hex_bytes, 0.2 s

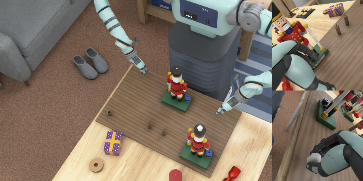R -122 1708 1155, 7 100 5, 60 0 -80, 10, tips 13 27 104, 20 51 105, 6 49 105. L 256 1573 829, -16 97 20, 76 0 64, 41, tips 12 -3 105, 13 -76 106, 6 -36 62. Base. Camera 1755, -8 85 52, 100 9 0

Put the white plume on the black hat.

8058D45B57E28018A7FFF8008008008008008008008008008008008008008008007EC800800800800800800800800800800800800
